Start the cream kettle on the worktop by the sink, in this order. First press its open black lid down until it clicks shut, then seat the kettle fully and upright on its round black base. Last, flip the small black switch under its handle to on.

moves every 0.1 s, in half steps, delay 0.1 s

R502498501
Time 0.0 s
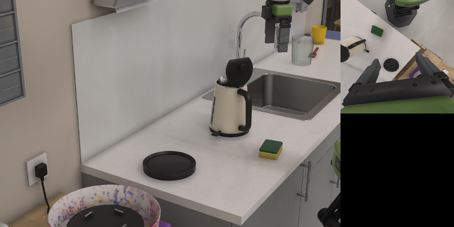C522 R574617665500600500520500402094e634578652

R501500504500502500500
R490510518501512504500
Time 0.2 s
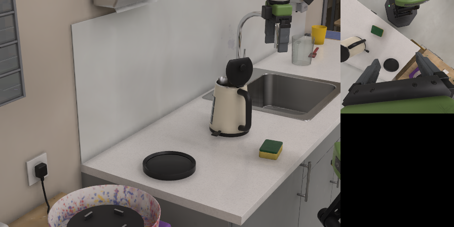C522 R573617665500600500520500402094e634578652

R471528541501528509500
R458546568504544514500
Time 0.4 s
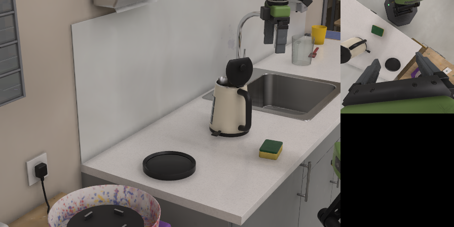C522 R572618667498600501514501401094e634578653

R450562597506560519500
R452572623509572522500
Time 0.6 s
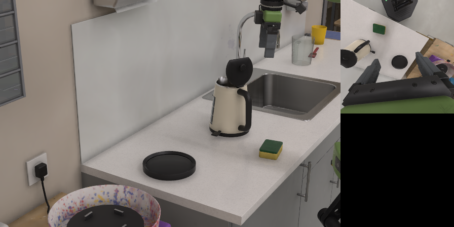C522 R566624676493600503495503400094e632579654

R464578644513578525500
R481580658514582528500e482512534
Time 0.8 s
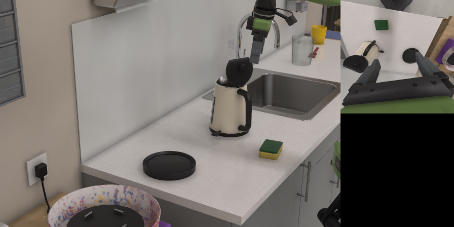C522 R561633690487599509467505406094e629580657

R501576661516580527500
R518568647517572525500
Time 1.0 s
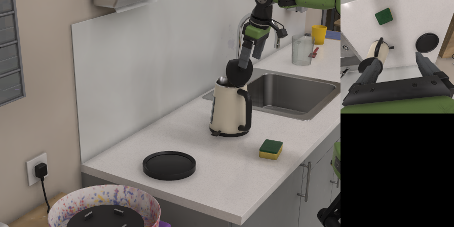C522 R559642707482596519440505420094e627582661

R531554627516560522500
R534540600513546517500
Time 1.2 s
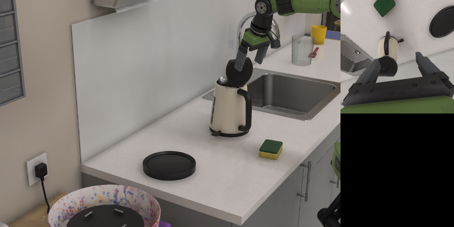C522 R562649722480593530421503438094e625583665

R527524564511530512500
R515510530506514506500
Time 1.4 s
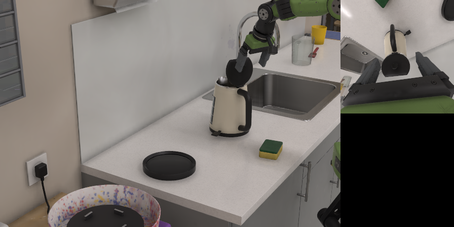C522 R565653732481591536413501451094e624584668

R506500508503504503500
hold
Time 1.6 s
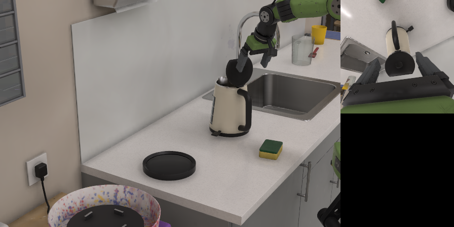C522 R566654734480590539411500454094e624584669

hold
hold
hold
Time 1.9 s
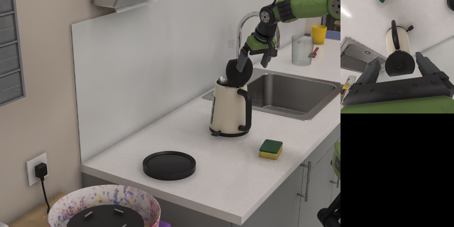C522 R566654734480590539411500454094e624584669

R504496499
hold
R504496499
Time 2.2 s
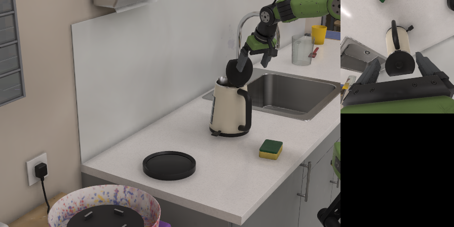C522 R566654734480590539411500454094e624584669

hold
hold
R495504515500500500460
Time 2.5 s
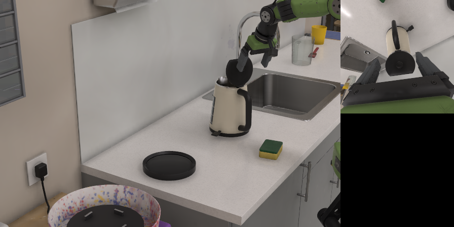C522 R566654734480590539411500454094e624584669

R485512533500500500460
R478518545500500500460
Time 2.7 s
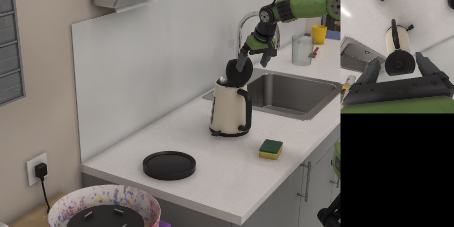C522 R565655736480590539411500454094e623585670

R475516551
R475510555
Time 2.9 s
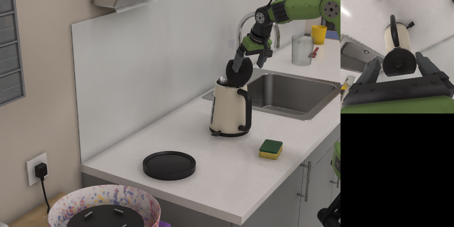C522 R562657741480590539411500454094e620587673

R475504555
R476506553500500500464
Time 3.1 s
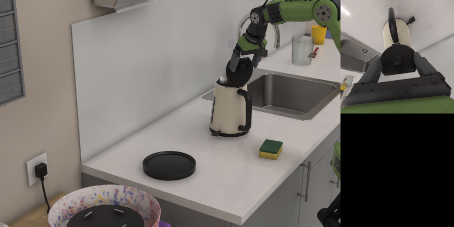C522 R559658747480590539411500454079e616591678

R475512551
R475520549501500503500
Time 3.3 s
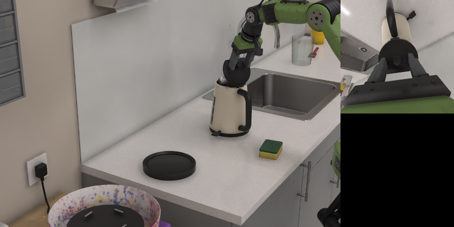C522 R556659753481590538411501454050e613596682

R479528544
R483534537
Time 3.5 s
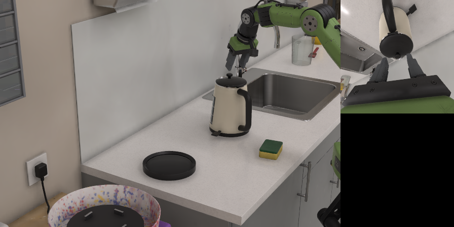C522 R554662758480590539411500454050e610601687

R485538531
R490538522
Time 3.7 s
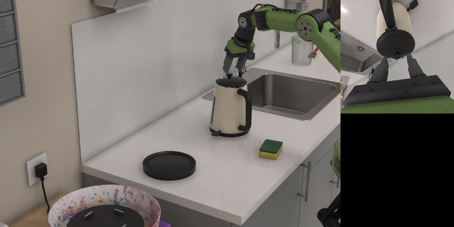C522 R552666762480590539411500454050e607606691

R495532515
R499524508
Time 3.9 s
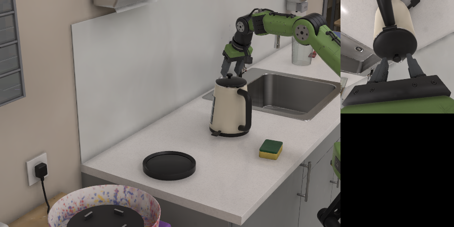C522 R550671765480590539411500454050e606609693

R501518503
hold
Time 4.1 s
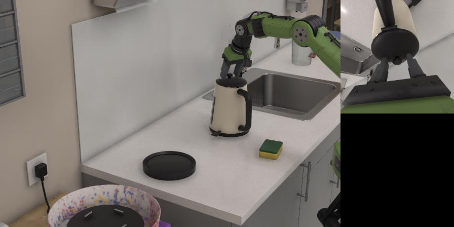C522 R550673766480590539411500454050e605611694

R501502498
hold
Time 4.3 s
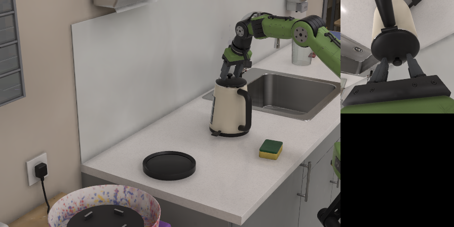C522 R550674766480590539411500454050e605611695

hold
R510488484498500499500
R518476466
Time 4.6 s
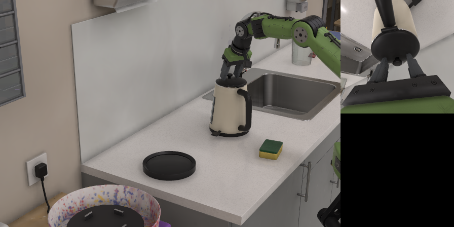C522 R550674765480590539411500454050e605612695

R531476441494500498500
R545488418489500494500
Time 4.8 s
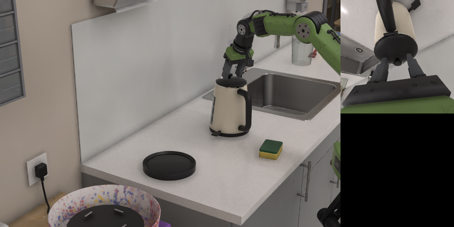C522 R552671761481590538411500454050e606608692

R550496409487500494500
R546500412485500493500
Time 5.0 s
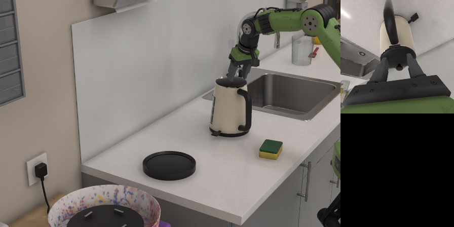C522 R557671752482592534411500454050e610601687

R538500431487500494500
R526500454491500495500
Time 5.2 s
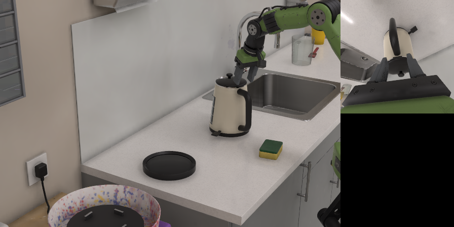C522 R562671743484594530411500454050e613595682

R515500475
hold
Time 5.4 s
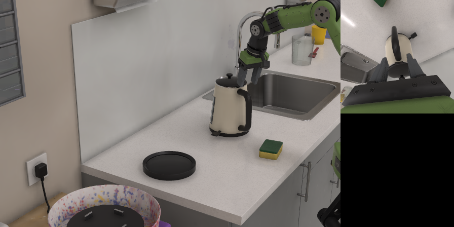C522 R564671739486595528411500454050e615593680

hold
hold
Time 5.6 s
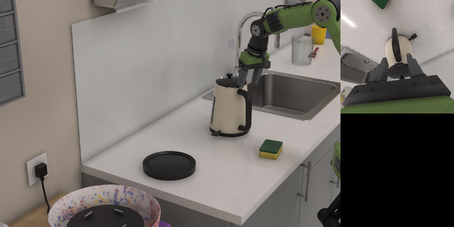C522 R564671738486595528411500454050e616592679

R501514504
R499534510
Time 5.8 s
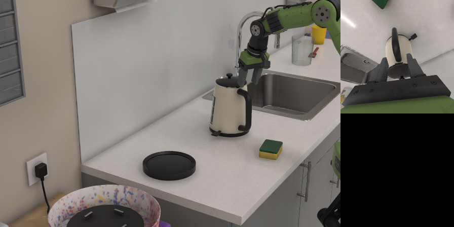C522 R564671738486595527411500454050e616592679

R495552515
R492560518
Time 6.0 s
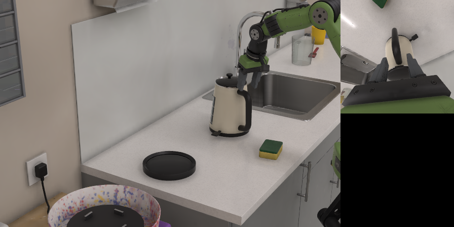C522 R563676740486595527411500454050e614594681

R492562518
R494560517
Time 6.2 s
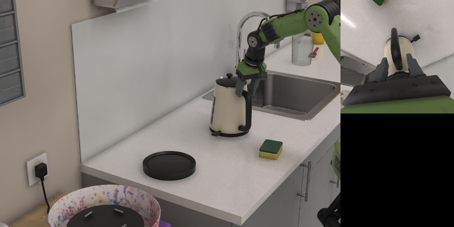C522 R562684742486595527411500454050e612597684

R496548513
R496536511
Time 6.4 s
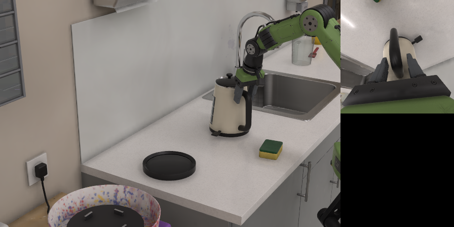C522 R561690744486595527411500454050e609601687

R499526508
R500520506
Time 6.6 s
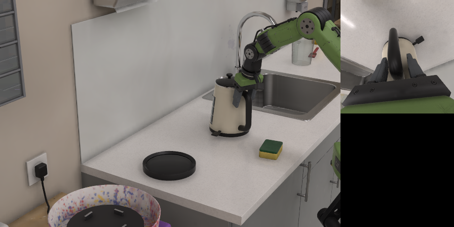C522 R561694745486595527411500454050e608604688

R501510503
hold
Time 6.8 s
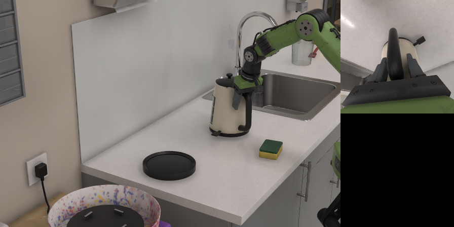C522 R560696746486595527411500454050e607605690

hold
R503496499500500500460
R503496499500500500460
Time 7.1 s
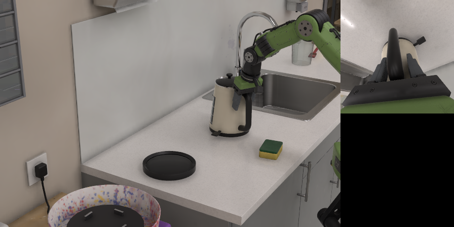C522 R560696746486595527411500454050e607606690

R503498499500500500460
hold
R503496499500500500460
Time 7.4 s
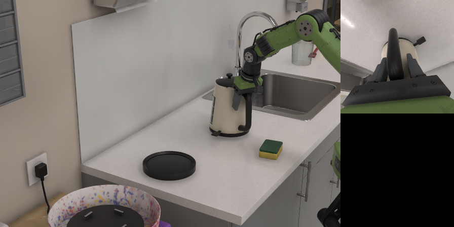C522 R560697746486595527411500454044e607606690

R502496501502500501470
hold
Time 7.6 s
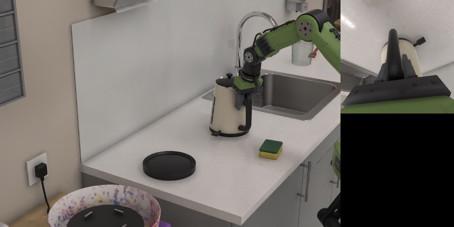C522 R560697745486595527411500454029e607606690

hold
hold
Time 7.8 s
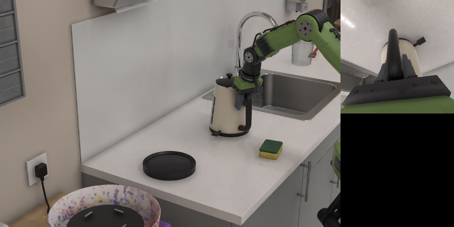C522 R560697745486595527411500454028e606606690

hold
hold
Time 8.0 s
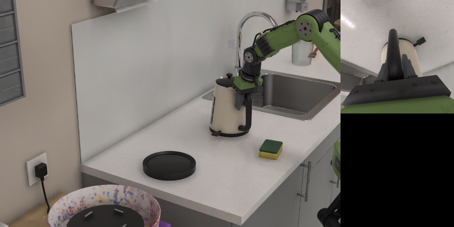C522 R560697745486595527411500454028e606606690

hold
R502478501
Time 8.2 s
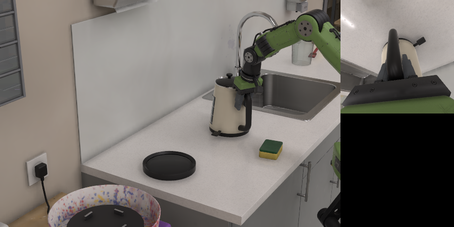C522 R560697745486595527411500454028e606606690

R502460501
R498440499
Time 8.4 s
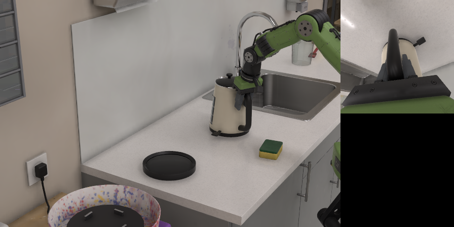C522 R561696745487596526411501454028e607605690

R493432496
R492430485
